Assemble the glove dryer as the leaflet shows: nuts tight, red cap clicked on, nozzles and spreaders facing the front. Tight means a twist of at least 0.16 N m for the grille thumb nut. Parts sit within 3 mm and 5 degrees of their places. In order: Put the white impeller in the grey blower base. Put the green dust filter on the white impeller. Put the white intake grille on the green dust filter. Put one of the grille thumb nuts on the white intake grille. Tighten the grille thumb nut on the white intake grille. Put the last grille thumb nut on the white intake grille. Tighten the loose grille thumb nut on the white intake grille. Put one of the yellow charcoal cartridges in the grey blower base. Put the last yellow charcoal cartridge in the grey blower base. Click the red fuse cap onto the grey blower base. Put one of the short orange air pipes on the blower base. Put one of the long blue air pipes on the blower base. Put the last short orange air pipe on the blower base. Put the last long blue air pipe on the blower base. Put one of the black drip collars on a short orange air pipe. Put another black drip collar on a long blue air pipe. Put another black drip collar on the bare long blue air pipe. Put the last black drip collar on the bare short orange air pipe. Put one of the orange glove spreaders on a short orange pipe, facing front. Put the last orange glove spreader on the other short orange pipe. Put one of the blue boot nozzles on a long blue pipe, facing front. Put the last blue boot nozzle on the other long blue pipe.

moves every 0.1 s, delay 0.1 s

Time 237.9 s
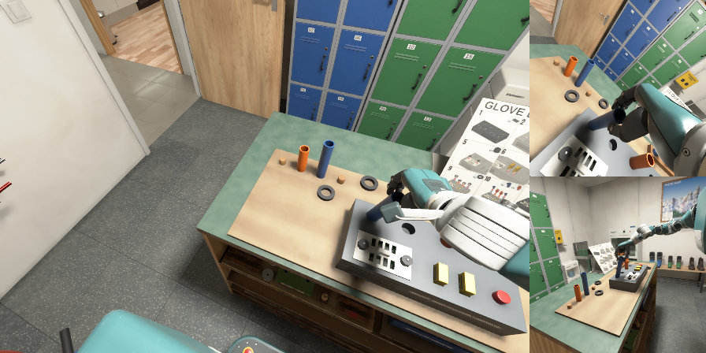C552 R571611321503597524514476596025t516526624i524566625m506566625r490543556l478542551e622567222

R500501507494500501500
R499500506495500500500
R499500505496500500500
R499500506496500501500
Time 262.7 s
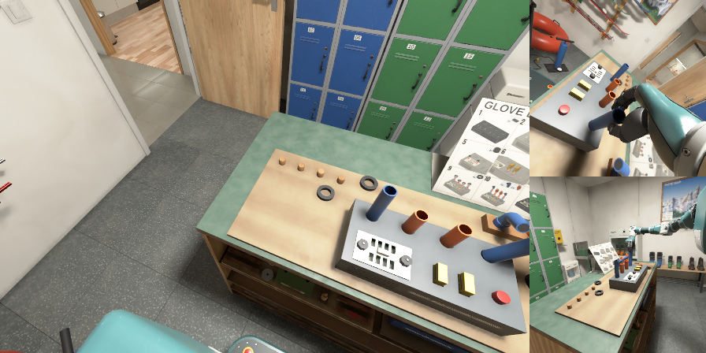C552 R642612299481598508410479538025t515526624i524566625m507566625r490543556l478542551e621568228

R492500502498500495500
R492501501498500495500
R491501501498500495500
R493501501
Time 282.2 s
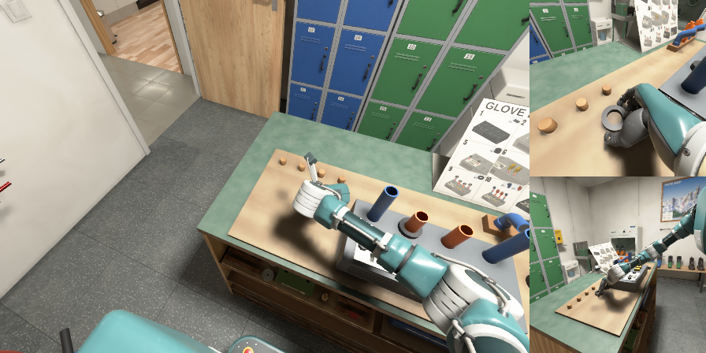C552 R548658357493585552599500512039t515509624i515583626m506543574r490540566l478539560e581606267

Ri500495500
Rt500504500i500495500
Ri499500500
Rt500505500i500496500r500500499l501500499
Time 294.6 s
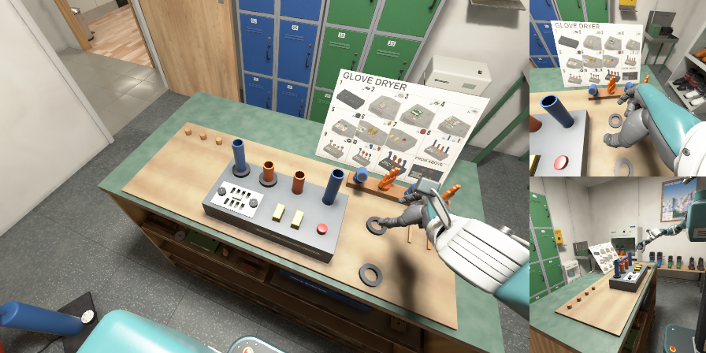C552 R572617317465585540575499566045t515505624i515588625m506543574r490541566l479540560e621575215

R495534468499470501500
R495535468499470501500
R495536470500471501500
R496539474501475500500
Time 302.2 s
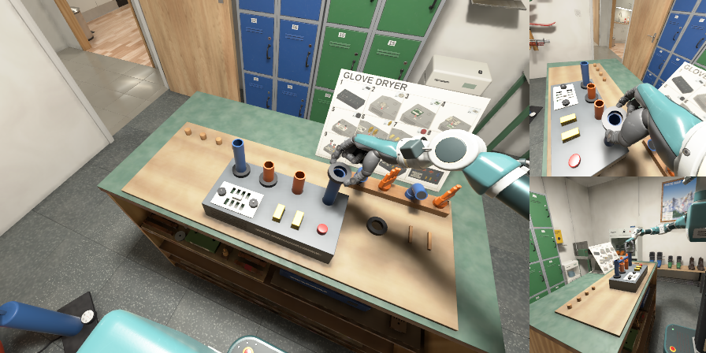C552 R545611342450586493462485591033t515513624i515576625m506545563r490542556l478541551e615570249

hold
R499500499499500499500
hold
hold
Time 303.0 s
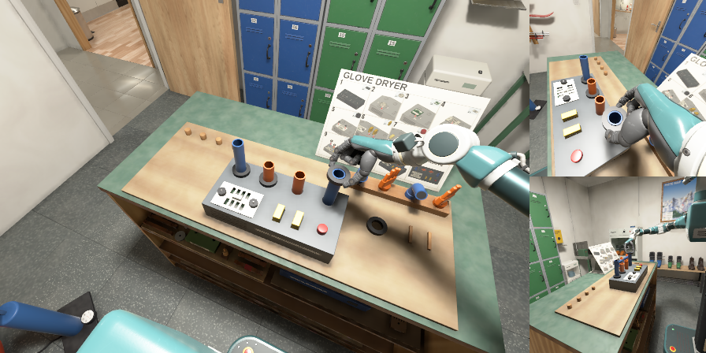C552 R545614342453587485462495592033t515513624i515576625m506545563r490542556l478541551e614569252

R498515500
R499521499499500499500
R499525499
R498526500e496511502
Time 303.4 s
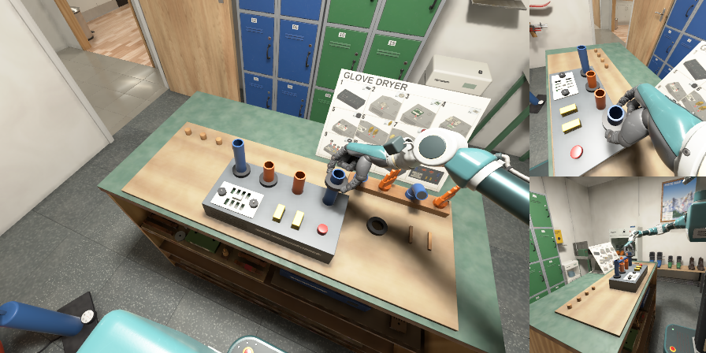C552 R545621342455587481462500592033t515513624i515576625m506545563r490542556l478541551e613570254

R498527500e496510502
R499527500
R499528499
R499526499
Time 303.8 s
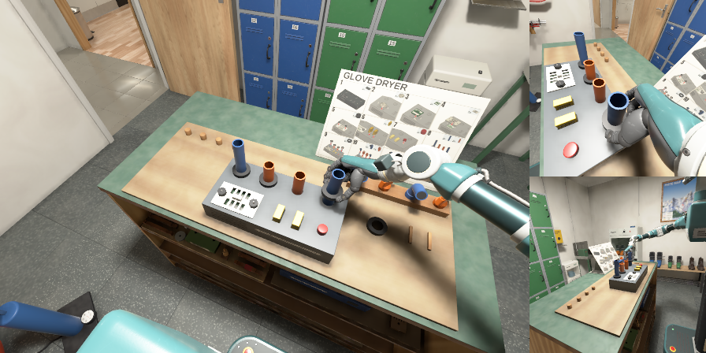C552 R545632342455587481462501592033t515513624i515576625m506545563r490542556l478541551e611575255

R498524499
R498520500
R499512500
hold
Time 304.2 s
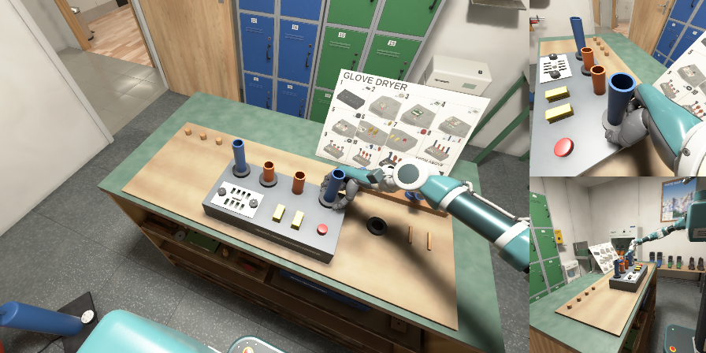C552 R544641342455587481462500592033t515512624i515575625m506545563r490542556l478541551e609581255

hold
R499501499t501512499i501489498r500501499
Rt500504500i500496500r500501500
R499500499t500499500i500501500r500499500
Rt500499500i500502500r500499500
R499499499t500499500i500502500
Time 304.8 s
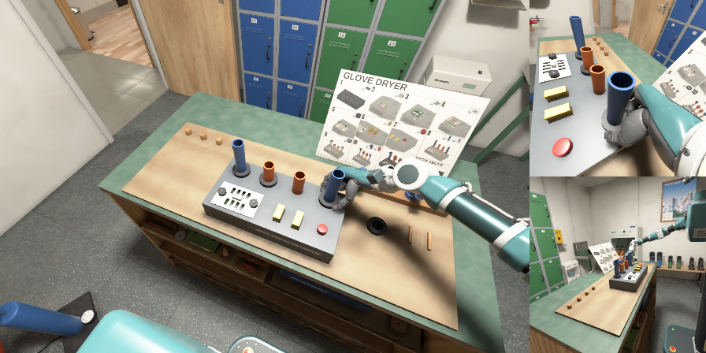C552 R545641342455587481462500592035t516510624i516577626m506545563r490542556l478541551e609581255

R498497499t500498500i500503500
R498488499t500495500i500508500m500499502r500500501l500499501
R498478499t499493500i499510500m500499505r500499504l500499504
R499468499t499496500m500498507l500499503e506482501
R498463499t499500500m500499507r500499506l501499506
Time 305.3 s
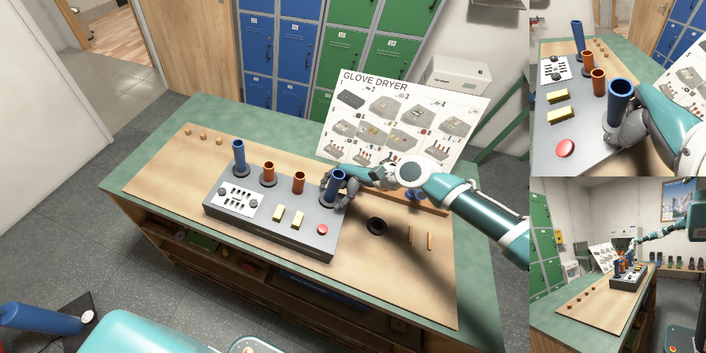C552 R545637342455587481462500592043t516506624i516584626m506544565r490541558l478541553e610579255

R498460500m500500506
R498462499r500500504
R499468499r500500502l500500502
R499476499m500500501r500500502
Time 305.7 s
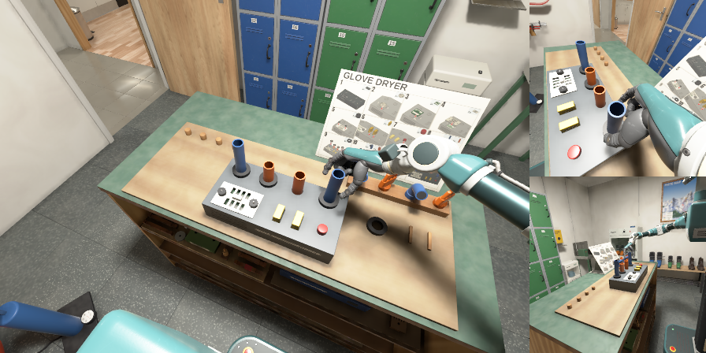C552 R545622342455587481462500592045t515506624i515588626m506544573r490540564l479540558e612571254

R498487500
hold
hold
hold
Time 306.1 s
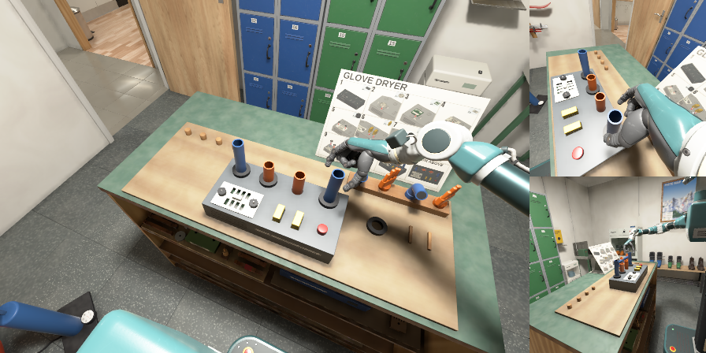C552 R545616342455587481462500592045t515506624i515588626m506544574r490540566l479539560e613569254

hold
Rt500499500i500501500m500500501
Rt500495501i502505501m499501512
Rt500489500i505512500m498514534
Rt500485499i506514499m499537546
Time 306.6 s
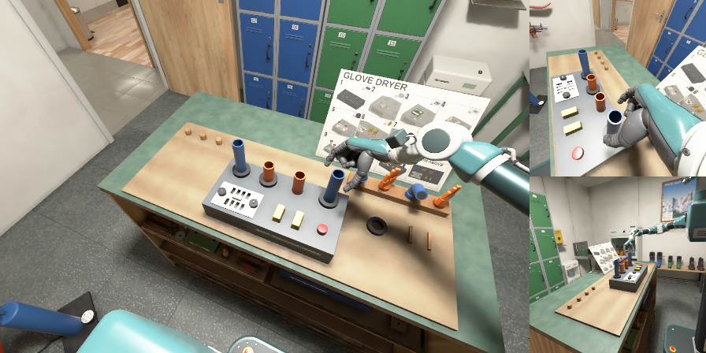C552 R545616342455587481462500592050t515503625i516592626m506543582r490540566l479540560e613569254

Rt500487498i506511498m501557537
Ri504506498m501544517
Rm502526502
Rm501512499
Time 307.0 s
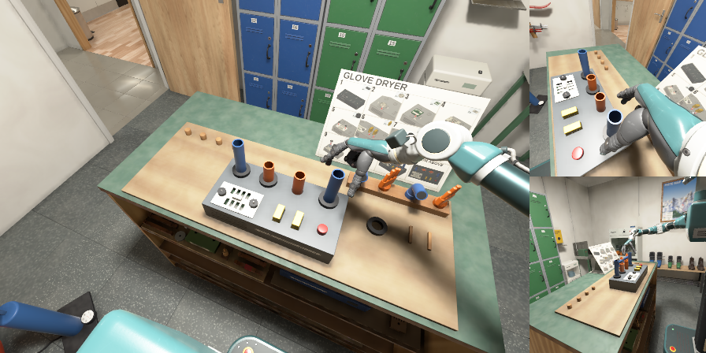C552 R545616342455587481462500592095t515489623i522603625m506595626r490540566l479540560e613569254

Ri501504499
R499493499t500505501i501497500m500491500
R499482499t500511501i501491500m500487500
R507474496501500496500t500513501i500490500m500488500e506483494
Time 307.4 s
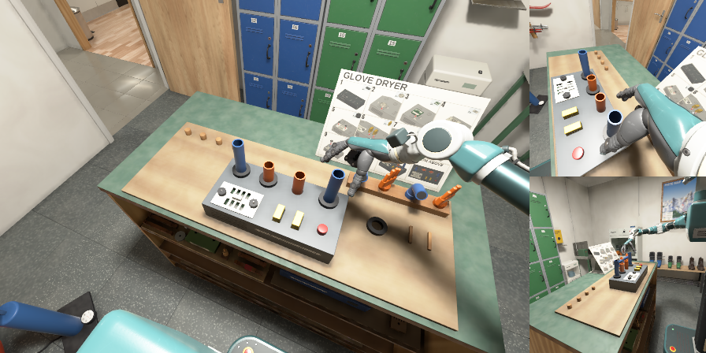C552 R545614342455587481462500592094t515491624i524600626m506600625r490540566l479540560e613568254

R522473490504500491500t500513500m500495500e511476485
R537483484506500485500t500505500m500495500
R546498479507500481500t500504500i500497499m500496500
R548513479508500480500i500496500
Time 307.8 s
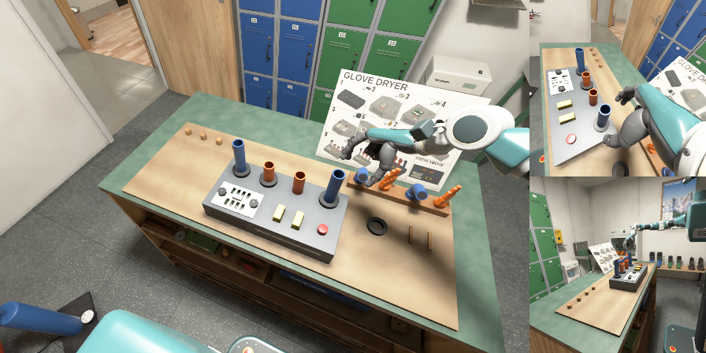C552 R556606338468594486462500592072t515504624i524592626m506590625r490540566l479540560e617560249

R547522480508500480500t500505500i500499500
R541531483507500483500t500509500i500498500m500496500r500500499l500500499
R532539486505501486500t499500500i500499500m500499500r500500501l500499500
R521547491503501490500t500497500e502510487
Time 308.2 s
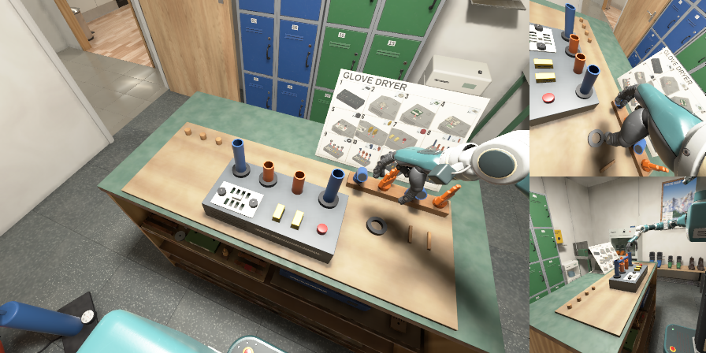C552 R576617331493600497462500593062t515510624i523588625m506587625r490540565l478539559e621560236

R511550495502500494500r500500501e499513497
R504552498m500501500e497517503
R500552498e496520505
R499544499
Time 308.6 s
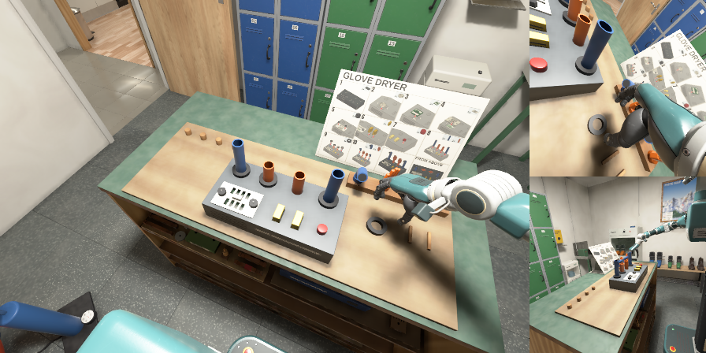C552 R581637330500600499463501593067t515506624i523588625m506587625r490540566l478539560e621565233

R499532499
R499519499
R499509499
R499503500
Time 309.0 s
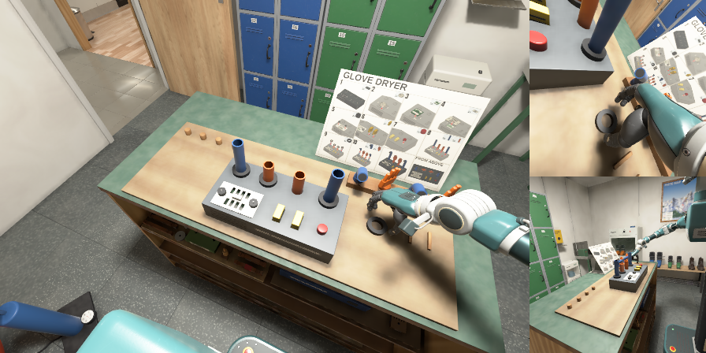C552 R581649329500600499462500593067t515506624i523588625m506588625r490540566l478539560e619571235

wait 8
R499499499
hold
hold
hold
R499509500500500499500
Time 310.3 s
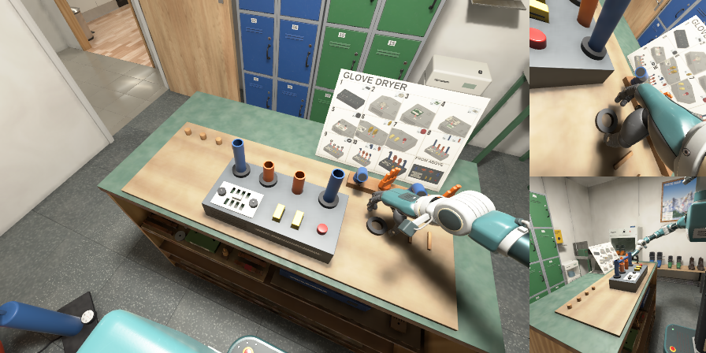C552 R581650329500600500463500593067t515506624i523588625m506588625r490540566l478539560e619571235

R500517500
R499521499
R500516500t500503500i500497500m500497500
R499510499t500505500i500495500m500495500
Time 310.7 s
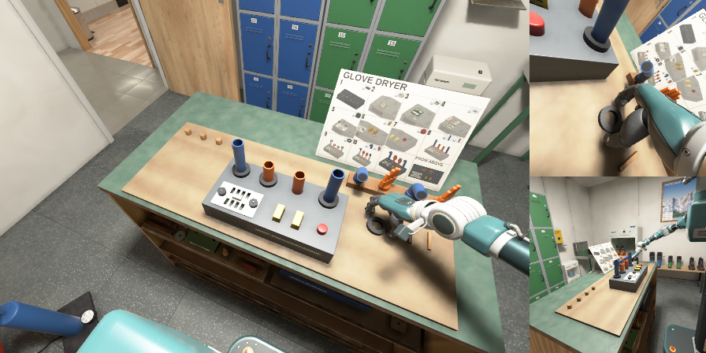C552 R581656330500600499463501593067t515506624i523588625m506588625r490540566l478539560e618574236

R499504500t500505500m500495500
R498502499t500505500i500495500m500495500
Rt500505500i500495500m500495500
Ri500495500m500495500
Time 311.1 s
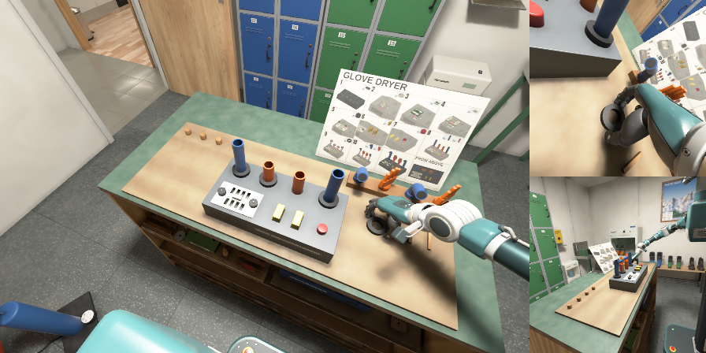C552 R581658330500600500463501593055t515511624i523582625m506581625r490540566l478539560e618575237

Rt500504500i500495500m500495500
Rt500499500i500495500m500500501
Ri500495500m500501500
Rt500505500i500499500m500498500r500500499
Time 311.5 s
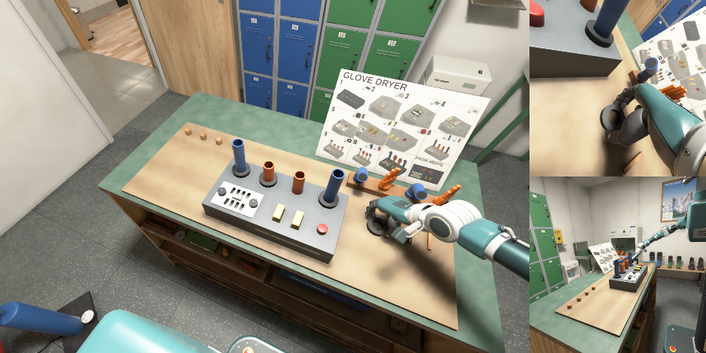C552 R581658330500600500463501593049t515513624i524577625m506578626r490540566l478539560e618575237

R499493499t501513499i500497500m500494499r500500497l501501498
R499482499t501518498i500495499m500492498
R498467500t501515498r500500497l501501497
R498455500t501515498i499491499m500491498r500500497e506480494
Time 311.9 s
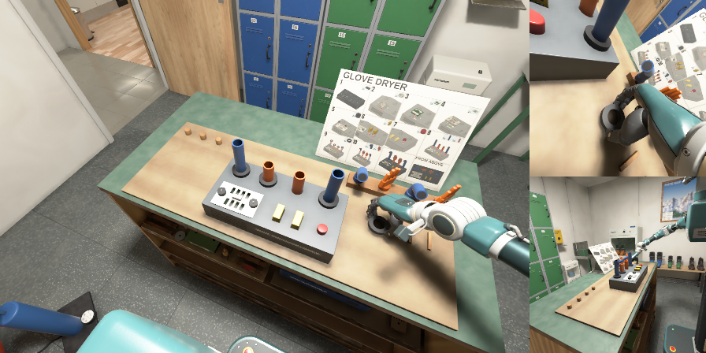C552 R582654329500600500463501593047t515515624i524577626m506578625r490540564l479539558e618574236

R498448499r500500497l501500498e507476491
R498445499r500500497l500500498e506476492
R496445500500500500500
R493445502r500500497l500500498
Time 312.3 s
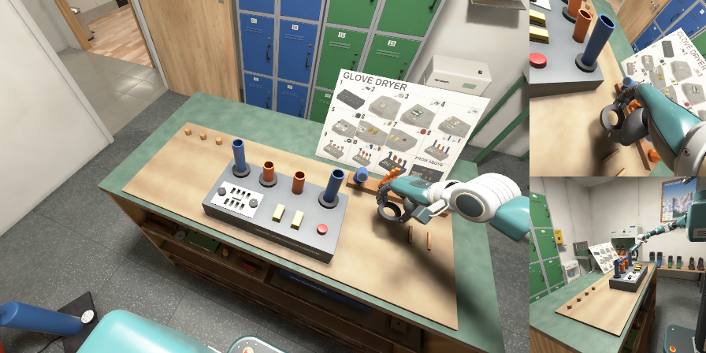C552 R581633330501600500463500593047t515515625i524576626m506577625r490540560l479540555e621566233

R486448504501500500500
R478450507502500501500r500501497l500501498
R468457510502500501500
R458464514502500501500e494488526
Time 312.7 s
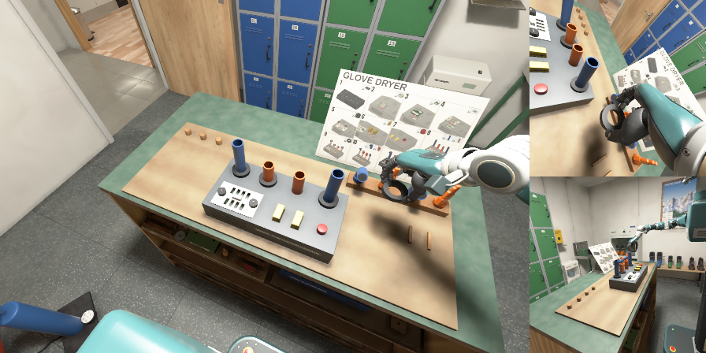C552 R577615331500600502463499593047t515515625i524576626m506577625r490540558l479540553e622559233

R449475517503500501500r500501499l500501499e491489533
R443486519504500502500
R442495519504500502500
R441499520504500502500r499502499
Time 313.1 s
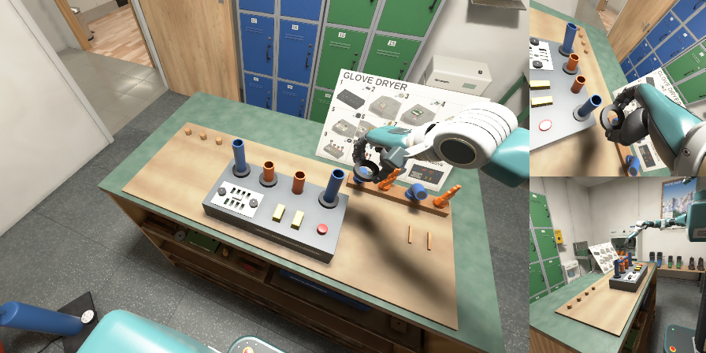C552 R555604339498600506463493593047t515515625i524576626m506577625r490541556l478541552e618555246

R442503520505500501500
R442507519505500501500e475509541
R449516516504500501500
R462529512503500501500
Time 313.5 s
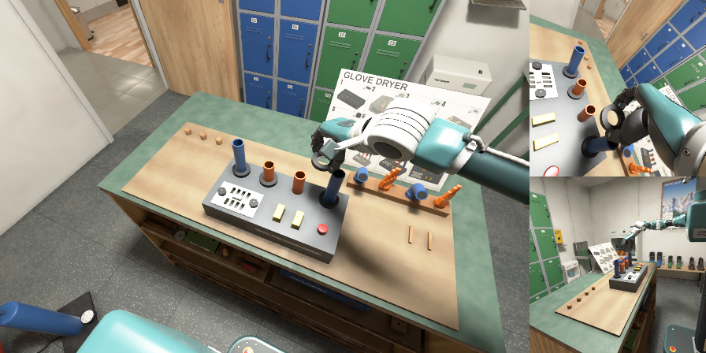C552 R532605347496599512463487592047t515515625i524576626m506577625r490543556l478542551e609558263

R478534507
R491530502
R497518500
R499510499
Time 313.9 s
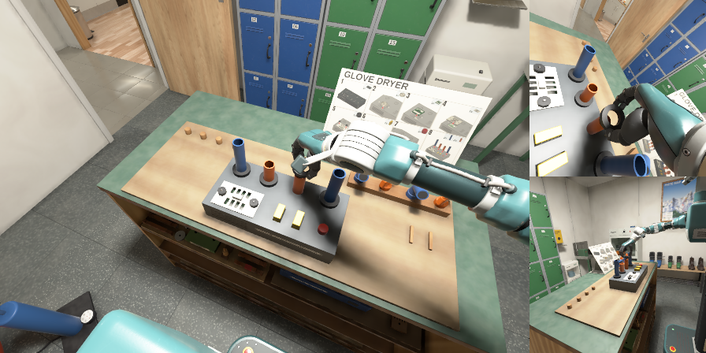C552 R524617349495599514463486592047t515515625i524576626m506577625r490543556l478542551e603566270

hold
R498501499
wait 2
R499500500
hold
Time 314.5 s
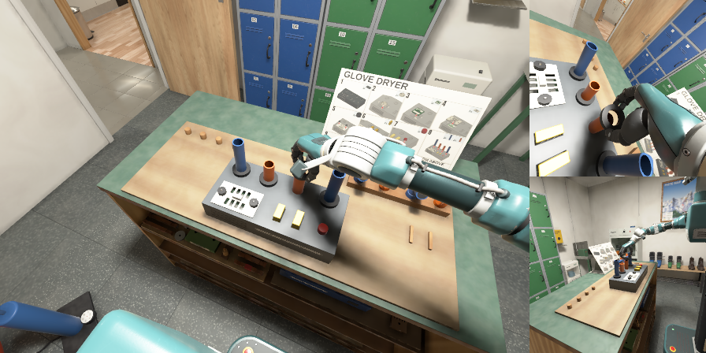C552 R524619349495599514463485592047t515515625i524576626m506577625r490543556l478542551e603568270

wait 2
R498501499
R498503499500500501500
R498505499500500502500
R499505499500500502500
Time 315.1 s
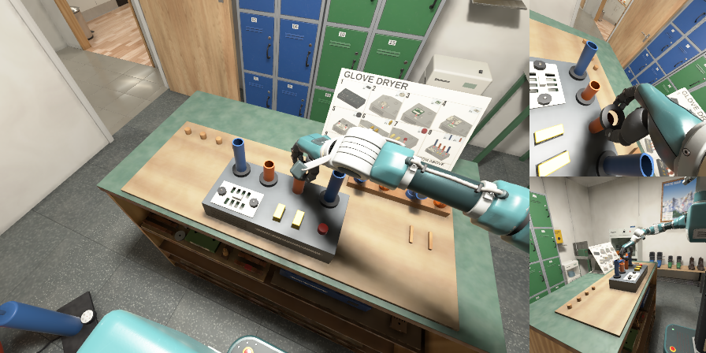C552 R524619350495599514463485592047t515515625i524576626m506577625r490543556l478542551e603568270

R499505499499500502500
R498505499
R498503500500500500500
R497502501
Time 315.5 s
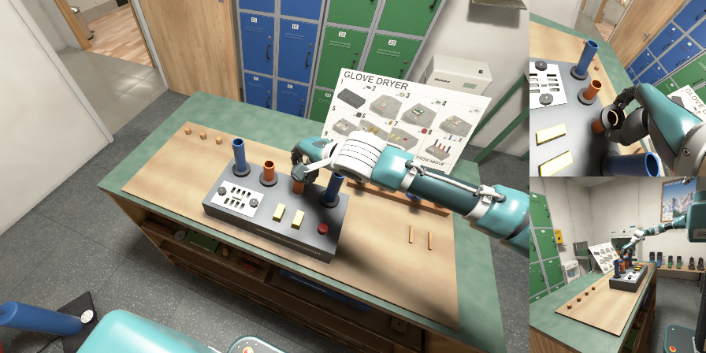C552 R524621349492599513464485592047t515515625i524576626m506577625r490543556l478542551e603570269

R497502502498500499500
R497504502496500498500
R498503501496500498500
hold
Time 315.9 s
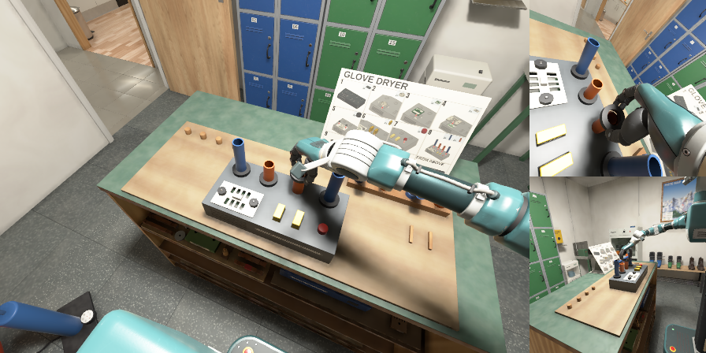C552 R524623350493599511464487592047t515515625i524576626m506577625r490543556l478542551e602570271

hold
hold
hold
R499503501497500499500
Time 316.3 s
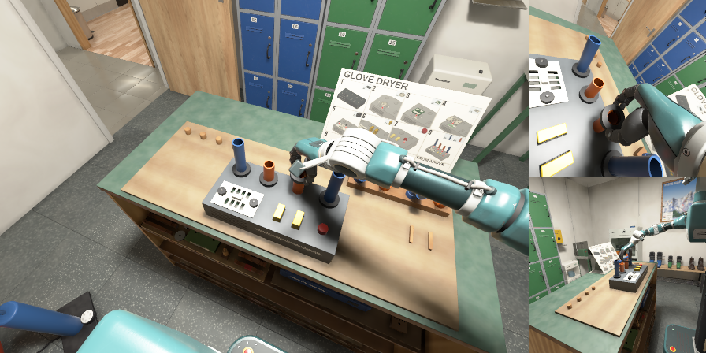C552 R524623350494599509463490593047t515515625i524576626m506577625r490543556l478542551e601569271

R498506501494500498500e493492509
R498509502493500497500
R497510501494500497500
R499515499496500498500
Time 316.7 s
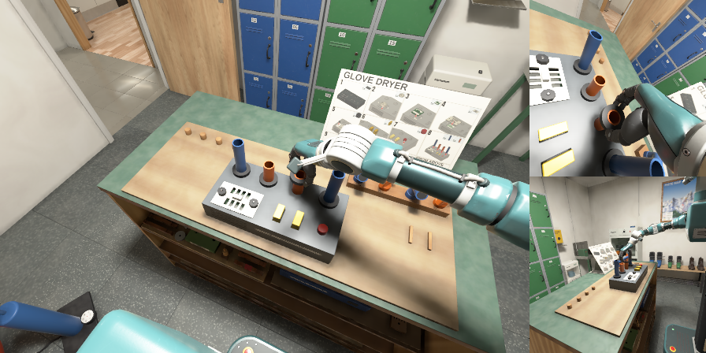C552 R524626351496600502463496593047t515515625i524576626m506577625r490543556l478542551e599568274

R499518499
R500523499
R499524500
R499522500
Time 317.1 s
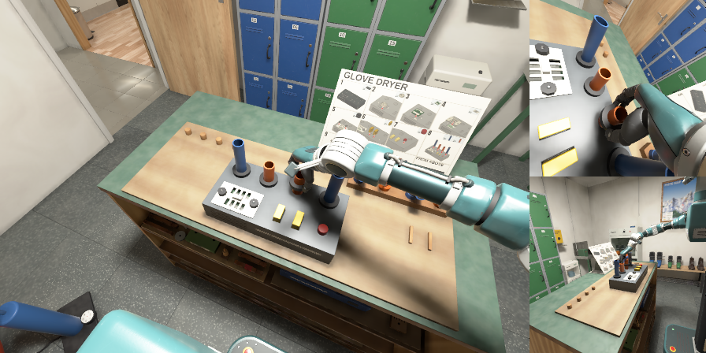C552 R524633350498600499463500593047t515515625i524576626m506577625r490543556l478542551e597571275

R499518500
R499511499
Rt502516498m500493499l500500499
hold
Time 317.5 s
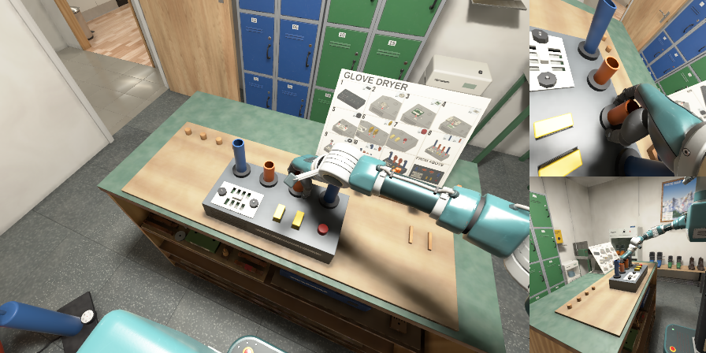C552 R524641351498600499463500593047t515514625i524576626m507577625r490543556l478542551e596575274

hold
Rt501508499i499496499m500496499
R499500499t499500500i500499500m500500499l500500501
R499499499t500499500i500501500m500501500
Rt500499500i500502500m500502500
R499498499t500498500i500502500m500502500
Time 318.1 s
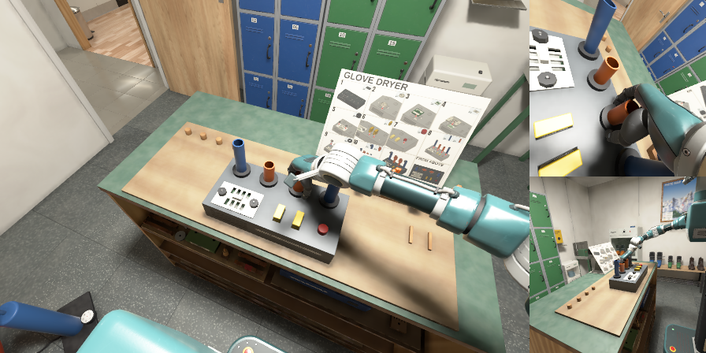C552 R524641350498600499463500593050t516513625i524577626m507578625r490543556l477542551e597575274

R498496500t500497500i500503500m500503500
R498485500t500492500i500509500m500508500r500498503l501498502
R498472499t500494500i500509500m500508500r500499503l501499503e504482502
R500457499r500498506l501498505e506474502
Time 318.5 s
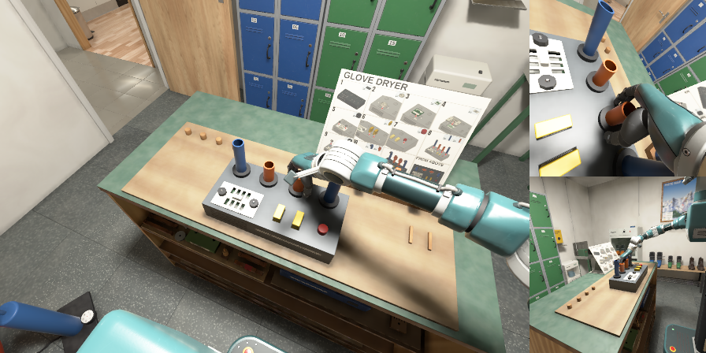C552 R524637350498600499463500593061t515508625i524584626m507584625r490542557l478540552e597574274

R503449500r500499503e508469500
R511446502500499500500r500500502
R521449503t500503500i500499500m500497500r500499505l501500504
R536459505500498500500t500509500i500493500m500491500l501500503
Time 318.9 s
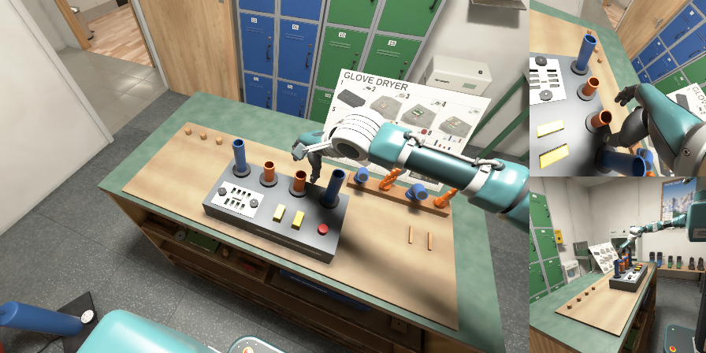C552 R527617351498600499463500593067t515506625i524588626m507588625r490541562l478539557e600563274

R548470506t500511500i500490500m500488500
R557483508500498499500t499511500i500490500m500488500
R560494508500497499500t499510500i500489500m500488500
R562500509t500510500i500488500m500495500e513502481
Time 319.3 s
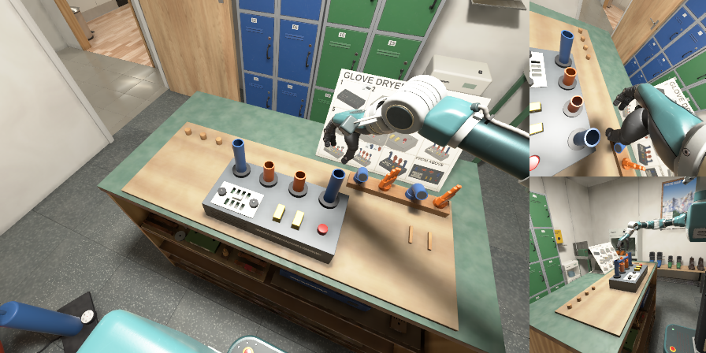C552 R548606354499600499460500592043t515517625i524577626m507574625r490540566l479539559e607557266

R562503509500498500500t500509500i500493500m500495500e511504482
R562502509501497499500t500504500i500495500m500496500e508505486
R561504508501497499500t500501499i500497499m500498499e505507491
R560509508501498499500t500505499i499495499m500496499r500500499l500500499e502509496
